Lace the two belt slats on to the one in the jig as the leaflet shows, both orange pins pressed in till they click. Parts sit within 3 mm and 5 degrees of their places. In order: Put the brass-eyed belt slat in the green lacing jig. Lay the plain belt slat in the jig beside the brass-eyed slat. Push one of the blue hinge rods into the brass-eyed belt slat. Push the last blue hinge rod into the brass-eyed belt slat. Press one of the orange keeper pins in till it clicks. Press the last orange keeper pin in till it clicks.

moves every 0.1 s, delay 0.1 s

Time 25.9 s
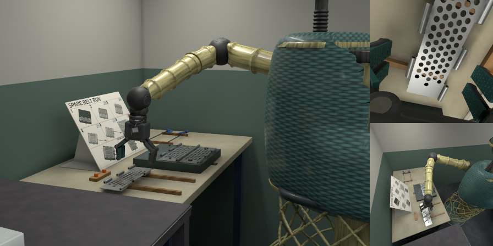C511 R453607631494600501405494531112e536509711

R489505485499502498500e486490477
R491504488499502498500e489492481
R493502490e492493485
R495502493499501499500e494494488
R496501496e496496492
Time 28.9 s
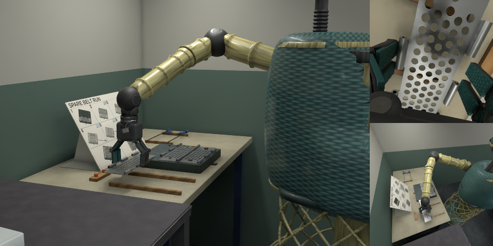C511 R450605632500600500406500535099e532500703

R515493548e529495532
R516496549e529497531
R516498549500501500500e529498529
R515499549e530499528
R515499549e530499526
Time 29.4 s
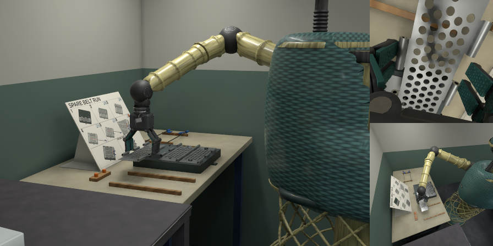C511 R458603660499600499407500536099e549498720

R515498549e529500524
R515499549e529502523
R515500548e529502521
R515502548e528502519
R514504544e525504517
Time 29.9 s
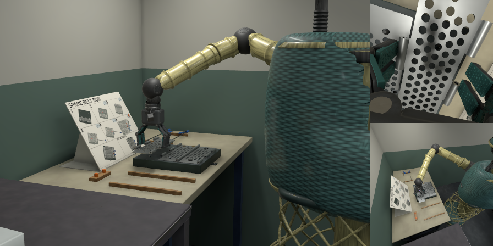C511 R467603687499600499407500535099e566499734

R510506533e518506513
R506508521
R502505509
hold
hold
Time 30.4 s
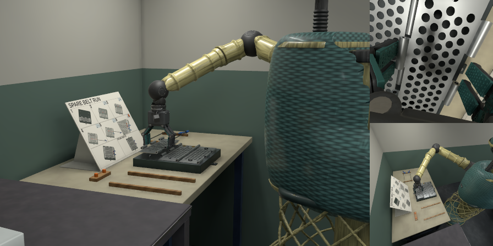C511 R471607700500600500407500536099e575501740

hold
hold
R500499500
R500500500
R501502500
R501504500
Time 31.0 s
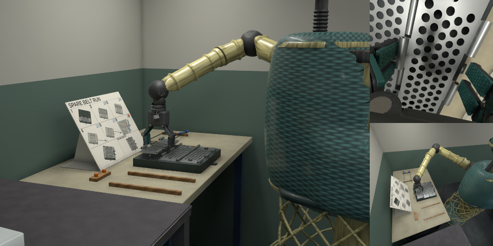C511 R471607700500600500407500536099e574501740

R500504500
R500504499
R500504499
R500504500
R500504500
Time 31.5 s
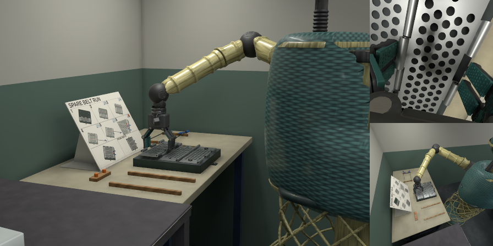C511 R471610700500600500407500536099e574502740

R500504500
R500505500
R500504500e499506501
R500502500501500500500
hold
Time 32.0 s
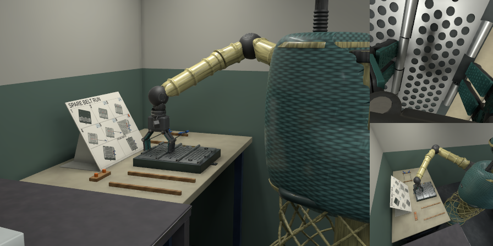C511 R471613701500600500407500536099e573504740

hold
R500499500500500500500
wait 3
R500500500500500500513
hold
hold
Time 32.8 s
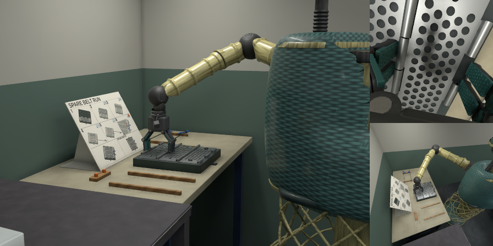C511 R471613701500600500407500536104e573504740

hold
hold
hold
R503493507
R506487518
R510486532501500501500e523496511
